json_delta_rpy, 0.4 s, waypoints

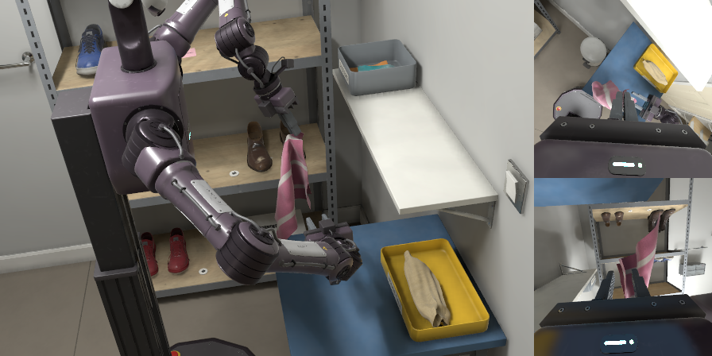R 425 -74 190, -12 98 -17, -99 -12 0, 30. L 398 47 397, 40 -8 -91, 51 -81 30, 2. Base. Camera 240 -1318 1207, 4 82 -57, 99 -12 -9

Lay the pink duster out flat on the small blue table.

{"right": {"position": {"x": 2.9, "y": 11.6, "z": -1.8}, "rotation": {"roll": 0.0, "pitch": 0.1, "yaw": -0.7}}, "left": {"position": {"x": -0.6, "y": -0.7, "z": 1.0}, "rotation": {"roll": -0.4, "pitch": 0.1, "yaw": 5.1}, "grip": 0.00}, "base": {"forward": 0.1, "left": 0.0, "turn_left": 0.0}}
